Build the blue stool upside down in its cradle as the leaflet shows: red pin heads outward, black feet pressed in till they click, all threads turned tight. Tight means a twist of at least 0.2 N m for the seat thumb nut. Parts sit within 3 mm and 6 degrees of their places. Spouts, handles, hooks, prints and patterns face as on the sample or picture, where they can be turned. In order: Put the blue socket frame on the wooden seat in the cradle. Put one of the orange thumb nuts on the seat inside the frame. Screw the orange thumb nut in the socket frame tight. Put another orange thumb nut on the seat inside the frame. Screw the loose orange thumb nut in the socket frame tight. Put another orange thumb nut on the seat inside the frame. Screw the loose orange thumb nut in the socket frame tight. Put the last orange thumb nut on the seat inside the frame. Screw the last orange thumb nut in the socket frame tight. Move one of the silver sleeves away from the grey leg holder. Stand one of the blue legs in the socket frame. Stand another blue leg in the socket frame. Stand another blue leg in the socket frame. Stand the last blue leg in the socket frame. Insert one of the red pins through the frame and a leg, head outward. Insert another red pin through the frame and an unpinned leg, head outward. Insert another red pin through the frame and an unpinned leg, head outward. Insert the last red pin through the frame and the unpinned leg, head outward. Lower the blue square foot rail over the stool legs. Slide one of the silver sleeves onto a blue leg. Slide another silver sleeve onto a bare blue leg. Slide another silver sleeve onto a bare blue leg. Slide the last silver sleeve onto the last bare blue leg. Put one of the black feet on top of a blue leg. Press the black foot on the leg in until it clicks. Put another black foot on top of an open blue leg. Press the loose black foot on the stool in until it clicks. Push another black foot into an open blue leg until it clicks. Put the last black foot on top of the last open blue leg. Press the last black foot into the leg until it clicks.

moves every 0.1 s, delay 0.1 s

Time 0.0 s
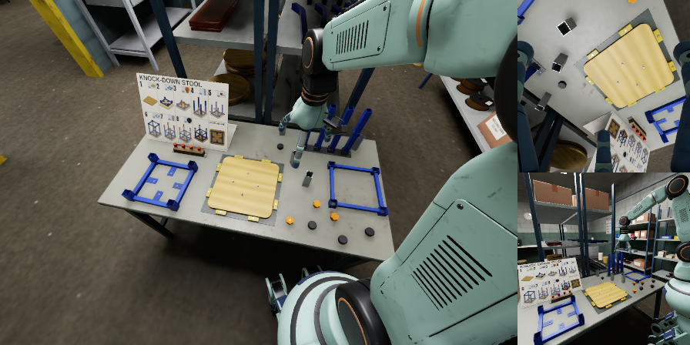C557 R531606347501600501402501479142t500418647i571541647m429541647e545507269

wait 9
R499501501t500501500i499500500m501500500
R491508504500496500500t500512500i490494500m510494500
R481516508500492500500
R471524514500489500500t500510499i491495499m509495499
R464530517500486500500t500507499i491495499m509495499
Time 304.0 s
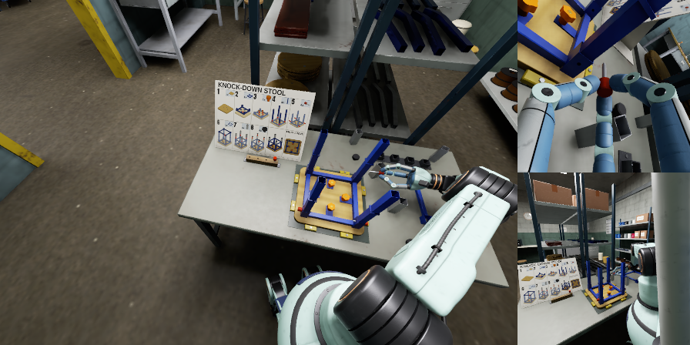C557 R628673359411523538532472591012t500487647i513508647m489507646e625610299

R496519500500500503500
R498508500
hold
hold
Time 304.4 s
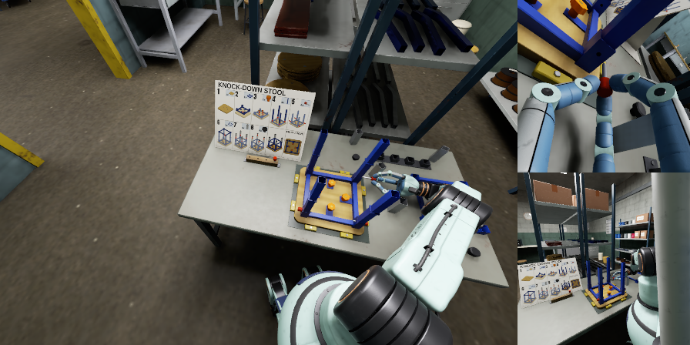C557 R627680359410519538533473591012t500487647i513508647m489507646e624617298

hold
hold
R501500500
hold
hold
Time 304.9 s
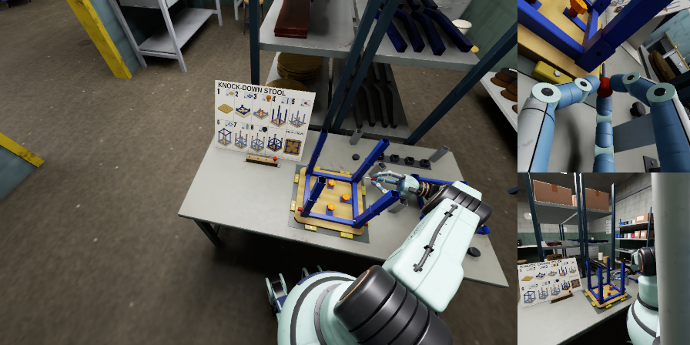C557 R627680359410519539533473590012t500487647i513508647m489507646e624617298

hold
R495502499501497505500
R490504497502494508500
R488504498501495506500
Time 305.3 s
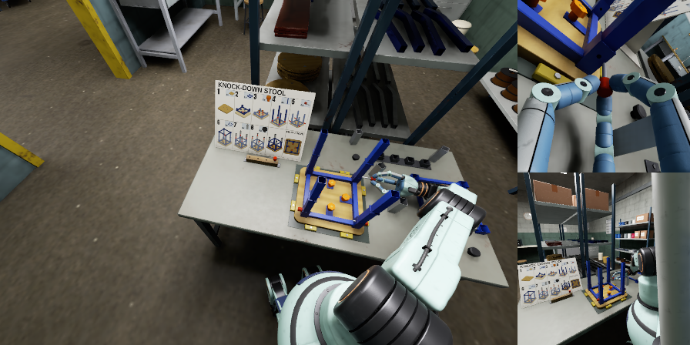C557 R625681359407513535530474592012t500487647i513508647m489507646e622625297

R489501500
R493500501
R497500501i489493494m509495495
hold
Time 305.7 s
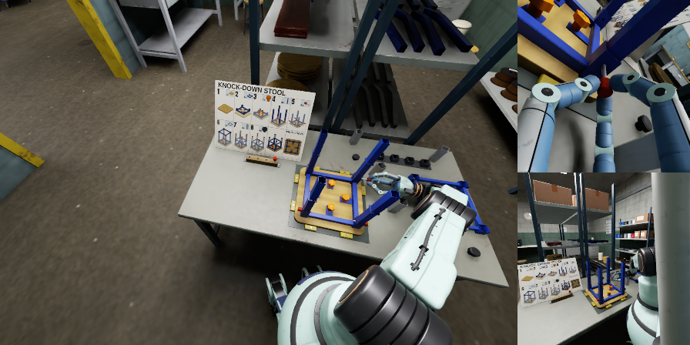C557 R622681359406511533529474592012t500487646i513508646m489507646e622624298

hold
R491500502t501509496i488493493m510494495
R483500504i487493493
R482500504i487492493
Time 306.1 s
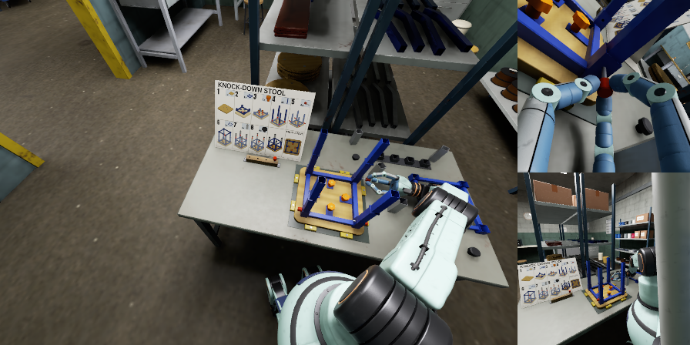C557 R619681359406511533530474592012t500487646i513508646m489507646e621620301

R485501503
R486500503
R487500502
R492500501
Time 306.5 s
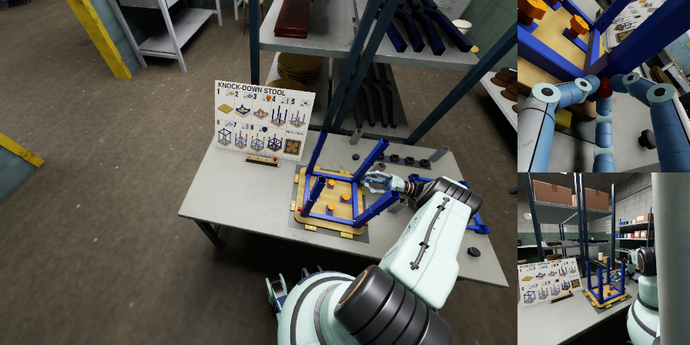C557 R614681360406511534530474592012t500487646i512508646m488507646e620615304

Ri489491494m511495495
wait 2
R493500502
R492501502
Ri490492494m511493494
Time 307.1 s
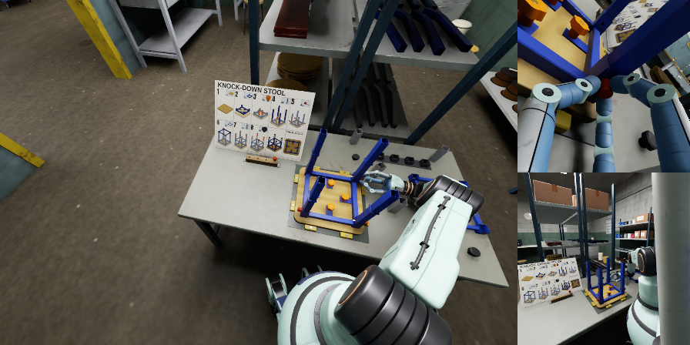C557 R614681360406511534530474592012t500488646i512509646m488507646e620614304

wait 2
R496500501500500500500t500504498i494496497m506496497
R500500500t500499500i500499500m501500500
Rt500498500i502501500m498501500
R501500500t500496500i504502500m497502500
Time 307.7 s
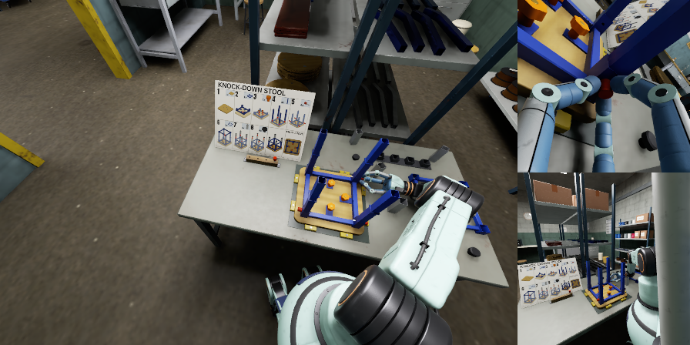C557 R614681360406511533530474592014t500486646i513509646m487507647e620615303

R510499498t500489500i510505500m491506499
R518496497t500488500i511505500m491506499
R516482498501501497500t500492500i506502500m493504500
R510466498501501494500i502500501m497501501
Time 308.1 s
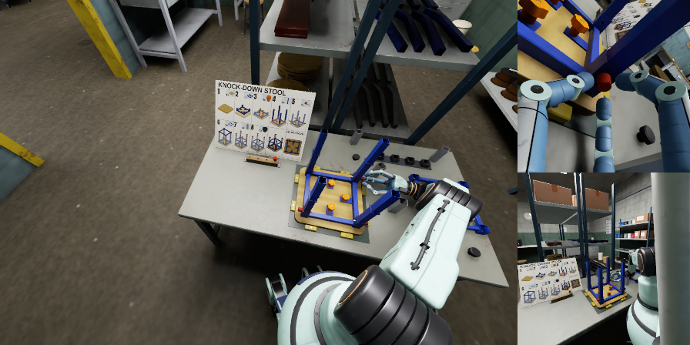C557 R619679359407512534530474592034t500476646i522514646m479512646e622615301

R511455492500501492500
R515451486500501491500
R514449484501501491500
R510447485501500491500
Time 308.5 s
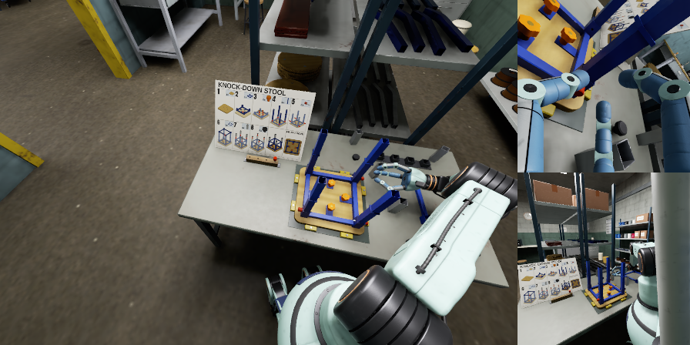C557 R625660355409522536529469591036t500474646i522513647m477513647e624586300

R502446490500500491500
R495445497500500491500
R488445502501500491500
R484446505501500491500
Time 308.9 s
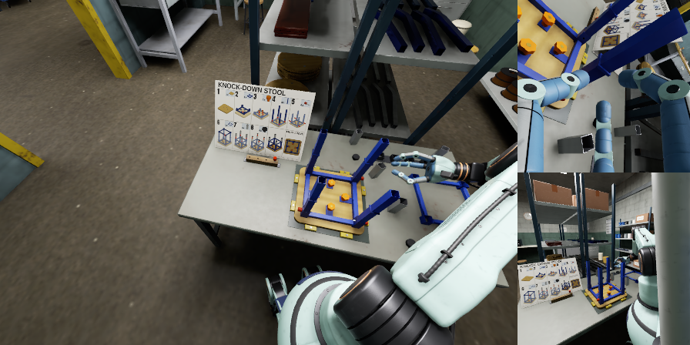C557 R625637352414535537525465590036t500474646i522513647m477513647e617558297

R480448509500499491500
R478449511500499491500
R475451513500500491500
R473452514500500491500
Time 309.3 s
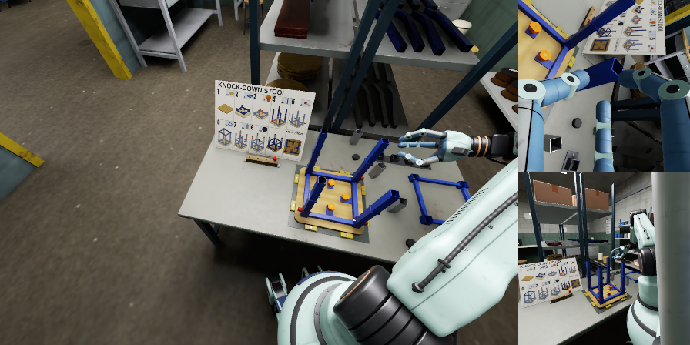C557 R616615356420546538520461590036t500474646i522513647m477513647e602537294

R471453516501499491500
R470456517501499491500
R467459518500500492500
R464461519500500492500
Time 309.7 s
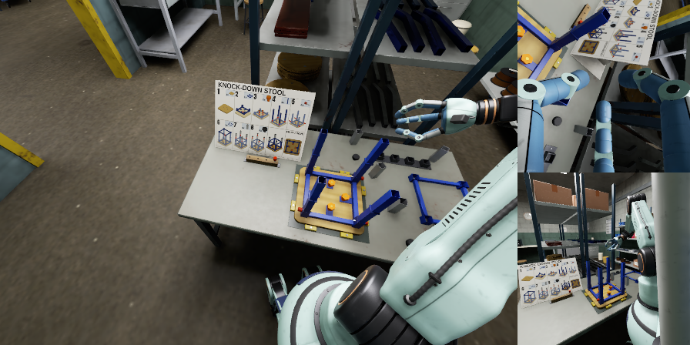C557 R603595363427557538513458590036t500474646i522513647m477513647e585523289

R461466520500499491500
R457471521500499491500
R453479522500499491500
R452488522500499491500
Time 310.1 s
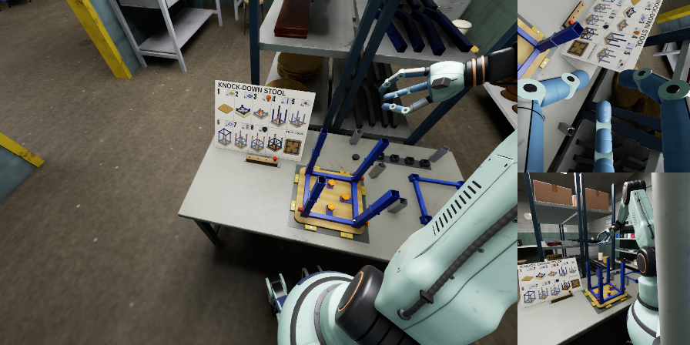C557 R586582372435566537507457590036t500474646i522513647m477513647e570516286

R450500522500500491500
R451511520499500491500
R453522518499499491500
R457530515500499491500
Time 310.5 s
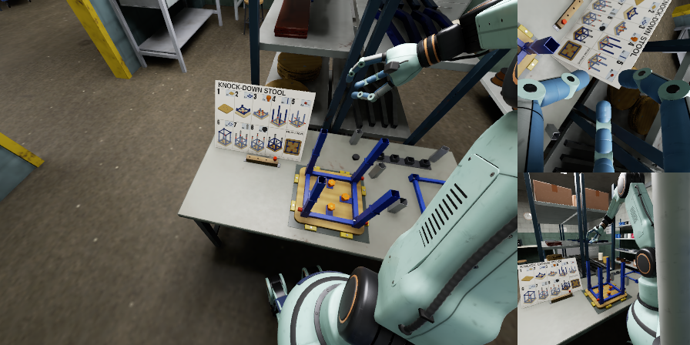C557 R564583381444575535500458591036t500474646i522513647m477513647e560514285

R461537512500499491500
R464540510499499491500
R467544509499499490500
R471546507499499490500
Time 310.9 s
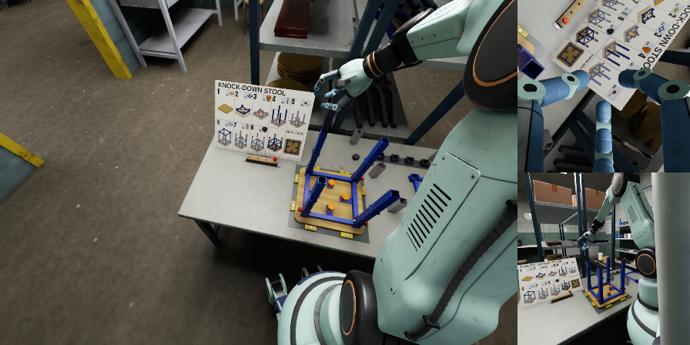C557 R548600387455582534493459591036t500474646i522513647m477513647e555516289

R473549506499499491500
R475549505499499491500
R476550504499498491500
R477550503499498491500
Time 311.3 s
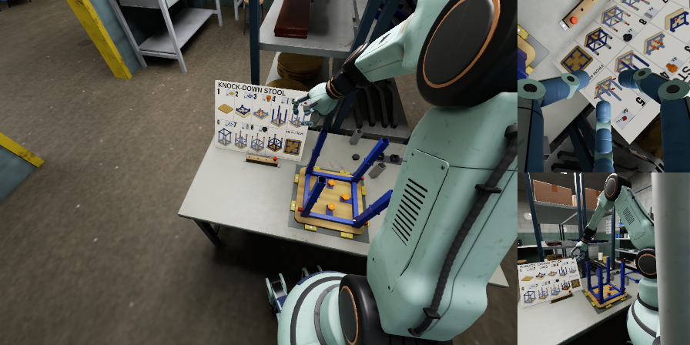C557 R537621389466589531485462591036t500474646i522513647m477513647e550521298

R479552502498499491500
R480551502498499491500
R481552502499498491500
R482552502499498491500
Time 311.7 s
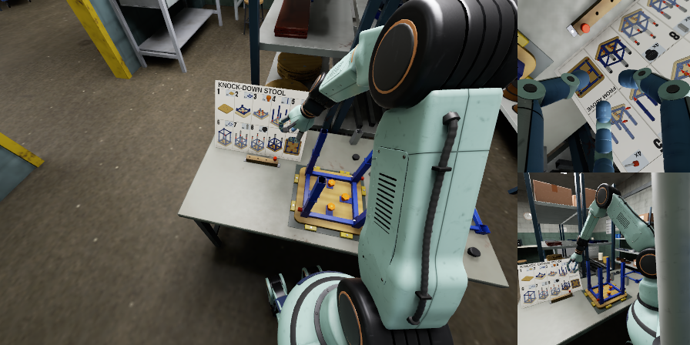C557 R528644391477593528478467592036t500474646i522513647m477513647e543530309

R483551501498499491500
R484547500498499492500
R488538500499499493500
R492527500499499495500
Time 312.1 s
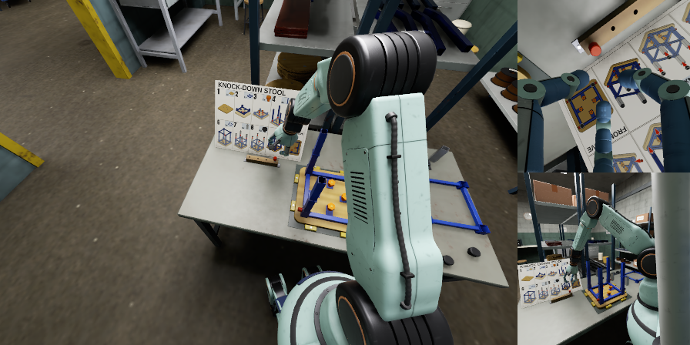C557 R521665391489596525472473592036t500474646i522513647m477513647e536542318

R496513500
hold
hold
hold
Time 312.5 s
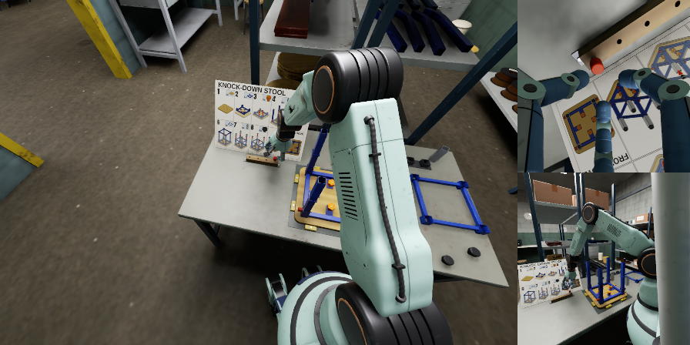C557 R520670391492597525471474592036t500474646i522513647m477513647e535545320

R499510498
R498520497500500499500
R498523498
R499519500
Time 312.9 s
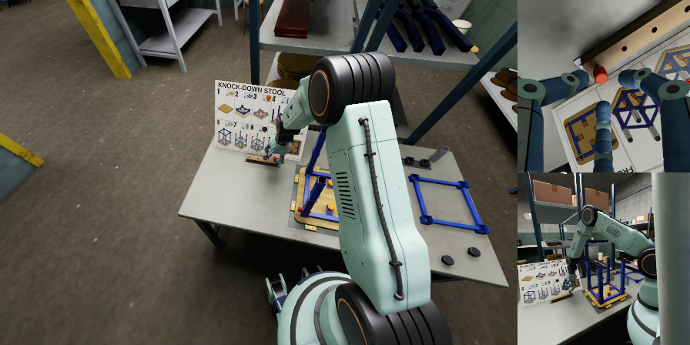C557 R519677391492597525471474592036t500474646i522513647m477513647e534549322

R500512500
hold
hold
hold
Rt500511501i490494500m511494500
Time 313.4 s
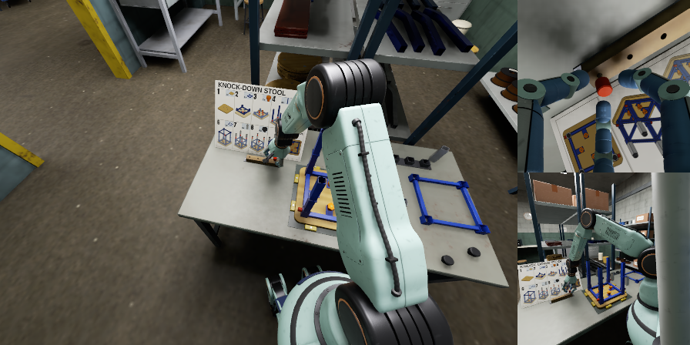C557 R519680391492597525471474592036t500474646i522513647m477513647e534551324

hold
Rt500509500i493495499m508496499
Rt500509496i487492494m513493494
Rt500515492i480488488m520489488
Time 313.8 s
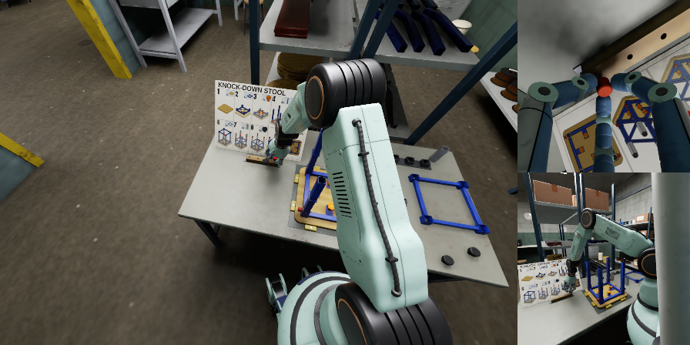C557 R519680391492597525471474592015t500485647i514508647m487508647e534551324

Rt500515492m519489488
R500494500t500516492i479489487m520488487
R500483500
R500474500500499498500
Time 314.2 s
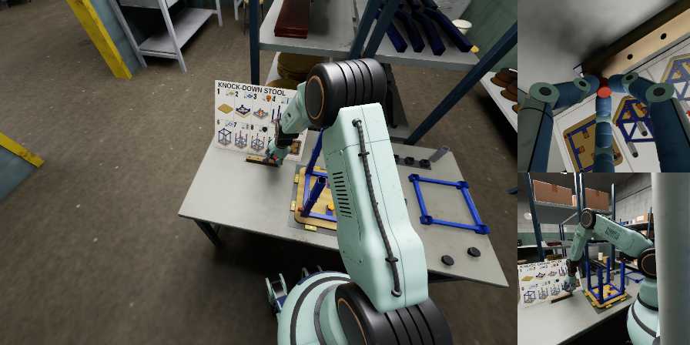C557 R519678391492597525471474592011t500486646i512506646m488506646e534548322

R500470500500498495500t500515492
R500474499498496491500
R501482498497494487500t500514492i481490488m519489488
R503489497497493484500
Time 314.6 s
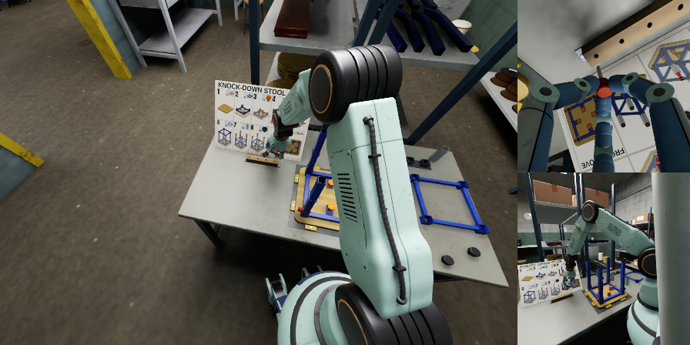C557 R519667390501597523464479591011t500486646i512506646m488506646e532543318

R505491496496493483500
R508493495495493483500
R509496494495493483500
R509498494494493484500
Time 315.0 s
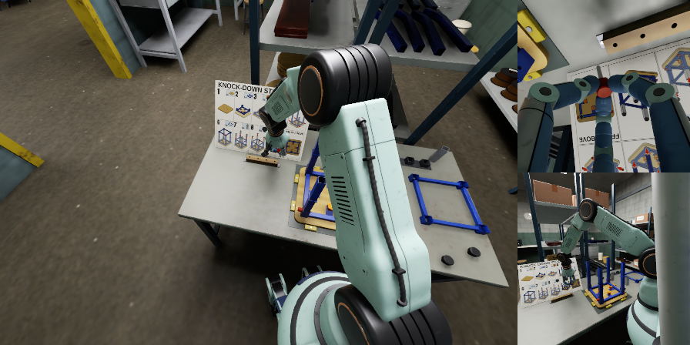C557 R523663388523596518451495587011t500486646i512506646m488506646e527543317

R509499494493493484500
R509501494493494484500t500515492i480490487
R509503494493494484500
R509504494492494484500
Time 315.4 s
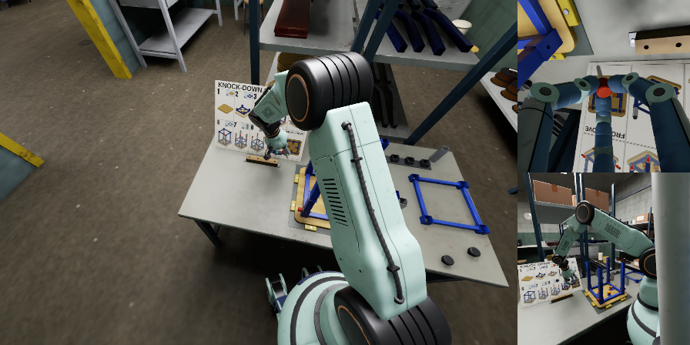C557 R528663385543589512444516582011t500486646i512507646m488506646e522548319

R508505494492494485500
R508507494491494485500
R508509496491495485500
R507511496490495485500
